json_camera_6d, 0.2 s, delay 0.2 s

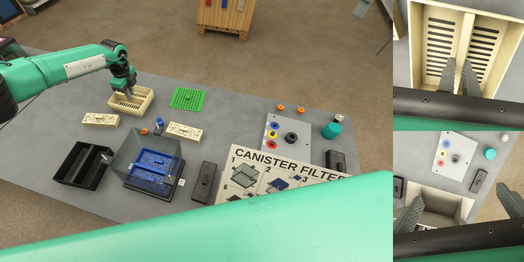R 384 -249 371, 0 56 83, 98 -16 11, 110. L -287 -152 804, -1 57 82, 30 -78 54, 11. Base. Camera 632, 0 -56 -83
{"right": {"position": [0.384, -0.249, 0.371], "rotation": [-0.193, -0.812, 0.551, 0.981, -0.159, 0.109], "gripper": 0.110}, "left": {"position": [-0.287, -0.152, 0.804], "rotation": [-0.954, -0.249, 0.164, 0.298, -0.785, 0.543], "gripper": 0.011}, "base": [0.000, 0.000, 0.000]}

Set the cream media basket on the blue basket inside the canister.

{"right": {"position": [0.384, -0.248, 0.370], "rotation": [-0.192, -0.813, 0.550, 0.981, -0.159, 0.108], "gripper": 0.110}, "left": {"position": [-0.234, -0.173, 0.720], "rotation": [-0.954, -0.249, 0.166, 0.299, -0.786, 0.540], "gripper": 0.000}, "base": [0.000, 0.000, 0.000]}
